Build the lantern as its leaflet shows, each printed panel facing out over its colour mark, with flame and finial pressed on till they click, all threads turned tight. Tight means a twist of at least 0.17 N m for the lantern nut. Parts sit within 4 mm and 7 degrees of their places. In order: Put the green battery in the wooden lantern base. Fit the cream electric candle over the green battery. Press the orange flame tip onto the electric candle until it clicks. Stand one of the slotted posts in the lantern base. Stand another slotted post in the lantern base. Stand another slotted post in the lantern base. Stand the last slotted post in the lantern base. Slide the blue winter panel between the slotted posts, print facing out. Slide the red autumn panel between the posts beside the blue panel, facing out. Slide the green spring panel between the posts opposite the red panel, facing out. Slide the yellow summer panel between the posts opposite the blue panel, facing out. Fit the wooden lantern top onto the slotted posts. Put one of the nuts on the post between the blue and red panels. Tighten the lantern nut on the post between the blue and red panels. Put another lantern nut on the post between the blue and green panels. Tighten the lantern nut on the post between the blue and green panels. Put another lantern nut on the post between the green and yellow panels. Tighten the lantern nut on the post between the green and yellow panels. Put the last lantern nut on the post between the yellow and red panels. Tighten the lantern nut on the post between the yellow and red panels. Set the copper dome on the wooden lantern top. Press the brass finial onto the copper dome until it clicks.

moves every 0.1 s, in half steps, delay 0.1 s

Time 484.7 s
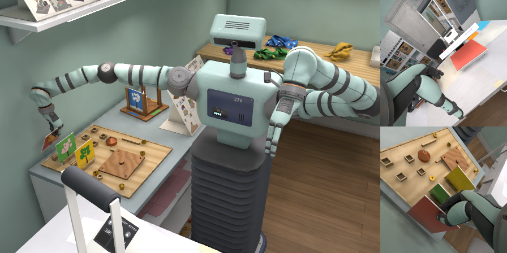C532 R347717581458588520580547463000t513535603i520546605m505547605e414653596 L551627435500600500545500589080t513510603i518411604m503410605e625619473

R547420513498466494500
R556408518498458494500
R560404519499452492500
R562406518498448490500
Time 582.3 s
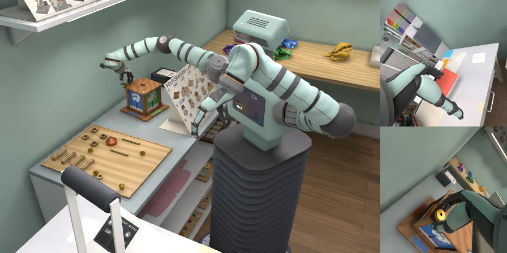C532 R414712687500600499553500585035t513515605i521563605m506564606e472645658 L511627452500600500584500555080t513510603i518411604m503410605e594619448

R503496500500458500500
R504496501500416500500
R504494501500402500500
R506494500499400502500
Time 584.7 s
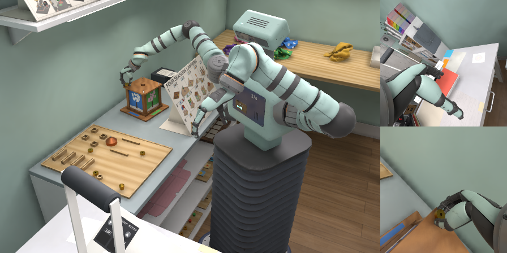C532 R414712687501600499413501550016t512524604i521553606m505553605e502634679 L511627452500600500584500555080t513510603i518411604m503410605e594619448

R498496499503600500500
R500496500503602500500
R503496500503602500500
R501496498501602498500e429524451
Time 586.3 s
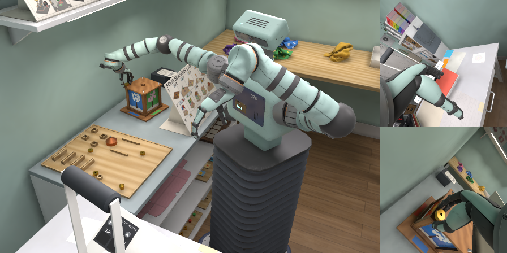C532 R413712687500600500554500584033t512516605i521562606m505562605e472645658 L511627452500600500584500555080t513510603i518411604m503410605e594619448

hold
hold
hold
hold
R503496500500458500500
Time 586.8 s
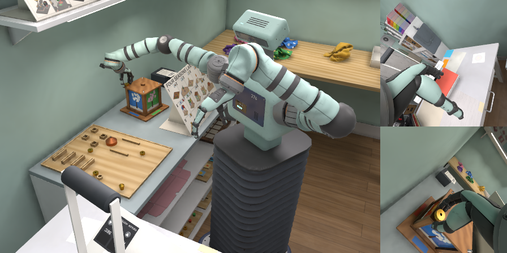C532 R414712687500600500554500584035t512516605i520563605m506563605e472645658 L511627452500600500584500555080t513510603i518411604m503410605e594619448

R504496501500414500500
R504494501500400500500
R506494500500400500500
R504496498499400502500
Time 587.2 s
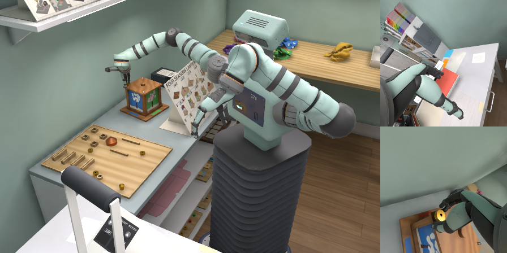C532 R414712687501600501496499600035t512516605i520563605m505563605e482640668 L511627452500600500584500555080t513510603i518411604m503410605e594619448

R503496500499400502500
R503496500497400500500e562488534
R503498500497400500500
R504498501497404500500
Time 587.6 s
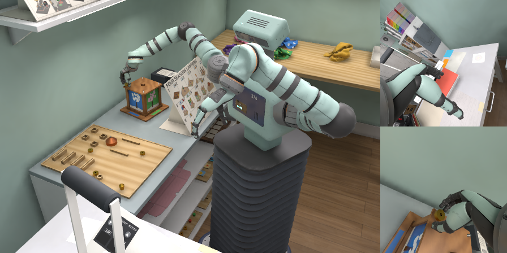C532 R414712687501600500428501570035t512516605i520563605m505563605e496635676 L511627452500600500584500555080t513510603i518411604m503410605e594619448

R506496502497412500500t500501500m500499500
R502494501499438504500t500506500i500496500m500495500
R500494503499474504500
Rt500505500i500496500m500495500
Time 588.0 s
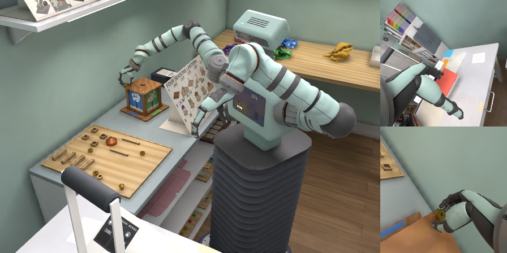C532 R414712687500600500403500524033t512517605i520563605m505562605e502635679 L511627452500600500584500555080t513510603i518411604m503410605e594619448

R502496501500500500500t500505500i500496500m500495500
Rt500504500i500496500m500495500
Rt500504500i500496500m500495500
Rt500499500i500496501m500499500
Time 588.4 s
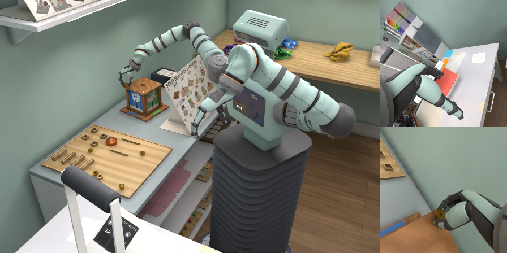C532 R414712687500600500402500522020t513523605i520557605m505556606e503635679 L511627452500600500584500555080t513510603i518411604m503410605e594619448

Ri500498500
Rt501507498m500496498
Rt501514496i499497498m500494497
Rt501511497i499498499m500495498
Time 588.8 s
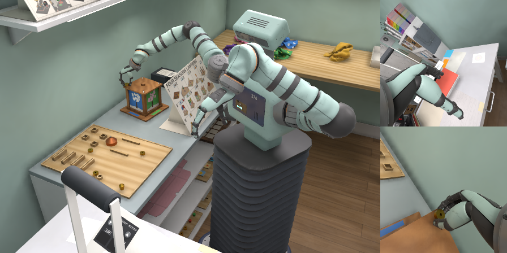C532 R414712687500600500402500522019t513523605i520556605m505554605e503635679 L511627452500600500584500555080t513510603i518411604m503410605e594619448

Rt501510498i499496499
R504494498500522500500t501510498m500495499
R504496498500556500500
R501496498500580500500t501512497i499494499m499494498
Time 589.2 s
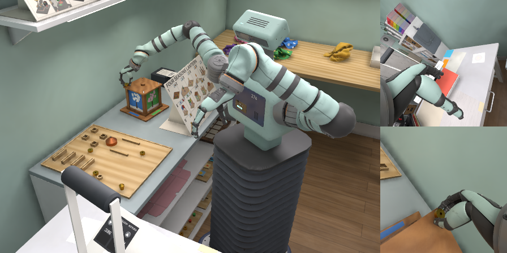C532 R414712687501600500406501534017t513525604i520556605m506554605e502635679 L511627452500600500584500555080t513510603i518411604m503410605e594619448

R500494497502592501500t502513496i499493498m499494497
R498496499503598500500t502514496m499493497
R500496500503602500500
R503494500503602500500t503514496i499492498m500493498
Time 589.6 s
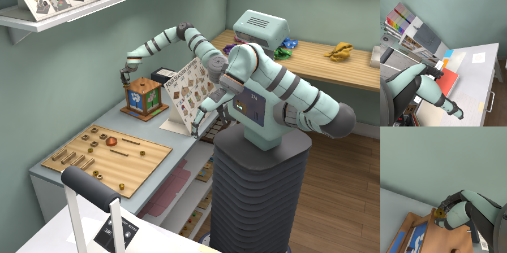C532 R414712687500600499450501587016t511526604i520556605m505553605e495635675 L511627452500600500584500555080t513510603i518411604m503410605e594619448

R503496500501602498500
R504496498500602500500e424526444
R503496497501602498500
R500494497501588498500t502510497i499495498m500496498
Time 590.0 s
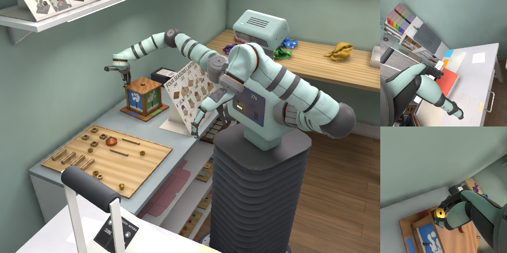C532 R414712687500600499524501597015t512526604i520555605m505552605e481641666 L511627452500600500584500555080t513510603i518411604m503410605e594619448

R501496496500550500500t500502500i500499500m500499500
Rt500499500i500501500m500501500
Rt500499500i500502500m500501500
Rt500498500i500502500m500502500
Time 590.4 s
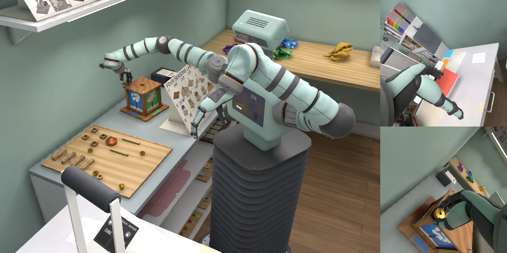C532 R413712687500600499553501585018t511524605i520557605m505554606e472645658 L511627452500600500584500555080t513510603i518411604m503410605e594619448

Rt500498500i500503500m500503500
Rt501493500i500506500m500508500
Rt501493500m500508500
Rt501494500
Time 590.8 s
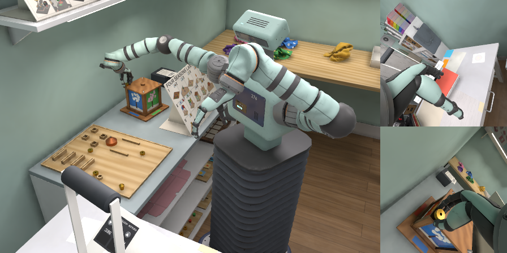C532 R413712687500600499553501585024t511522605i520560605m505557605e472645658 L511627452500600500584500555080t513510603i518411604m503410605e594619448

hold
hold
hold
hold
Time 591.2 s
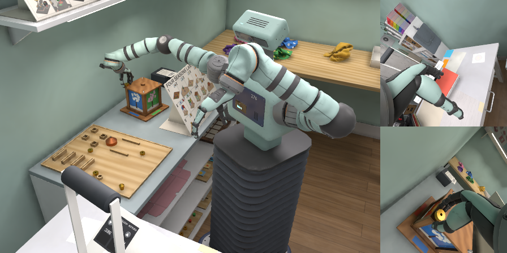C532 R413712687500600499553501585034t512516605i520563605m505563606e472645658 L511627452500600500584500555080t513510603i518411604m503410605e594619448

hold
R504496501501458498500
R504496501502416501500
R506494500499402502500
R506494500499400502500
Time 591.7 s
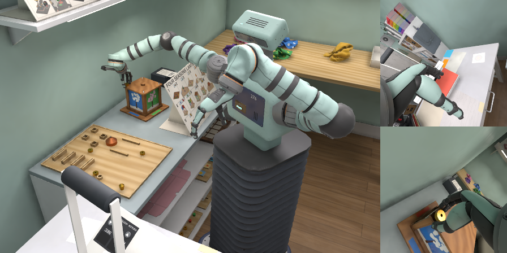C532 R413712687501600500525499597035t512516605i520563605m505563606e478641664 L510627452500600500584500555080t513510603i518411604m503410605e594619448

R504496498499398502500
R503496497497398500500
R503496500500400500500
R503496500499400502500
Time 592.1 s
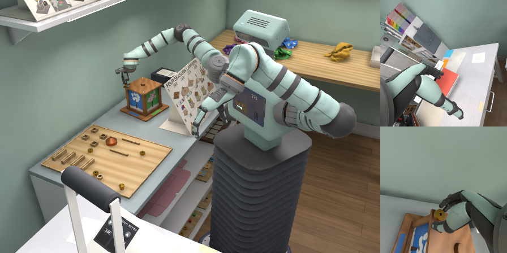C532 R414712687501600500450500587035t512516605i520564605m505563606e493636675 L511627452500600500584500555080t513510603i518411604m503410605e594619448

R504496501497406500500
R504496501497412500500t501502500i500499500m500499500e527504515
R502494501499438502500t501506500i500495500m500495500
R500494503499474504500
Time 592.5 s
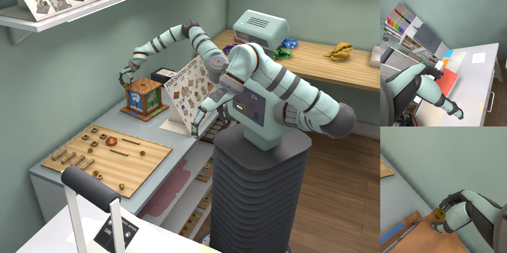C532 R414712687502600500406502533034t512516605i520563605m505563606e502635679 L511627452500600500584500555080t513510603i518411604m503410605e594619448

R502496501499494502500t500505500i500495500m500494500
Rt500505500i500495500m500494500
Rt500505500i500495500m500494500
R503496500i500495500m500494500
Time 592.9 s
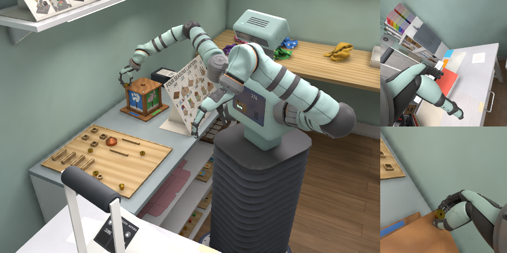C532 R414712687500600500402500521022t513522605i520557605m505556606e502635679 L511627452500600500584500555080t513510603i518411604m503410605e594619448

Rt500499500i500494500m500500499
Rt500505498i499498499m500497498
Rt501512497i499497499m500495498
Rt501516495i499496498m500493497
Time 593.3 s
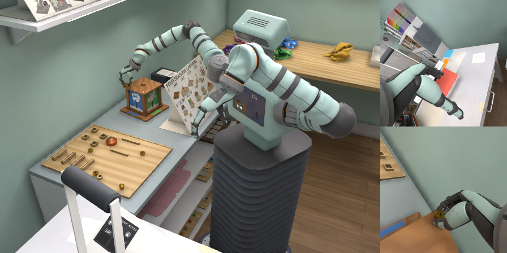C532 R414712687500600500402500521019t513522605i521553606m505555605e502635679 L511627452500600500584500555080t513510603i518411604m503410605e594619448

R503496500500522500500t501512497i499496499m500494498
R504496498500556500500
R503496500500580500500t501512497i499495499m500493498
R500496500502592501500t501513496i499494498m500492497
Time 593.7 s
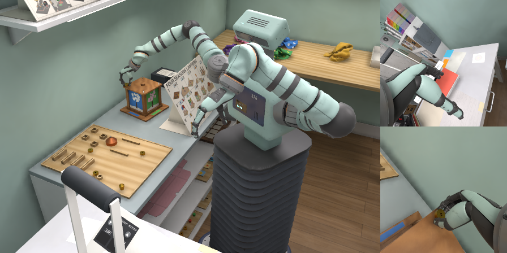C532 R414712687501600499408501540017t513524604i520554605m505555605e501634679 L511627452500600500584500555080t513510603i518411604m503410605e594619448

R500496500503600500500t501515496i499493498
R501496498503602500500
R501496498503602500500t502515495m499491497
R501496498501602498500
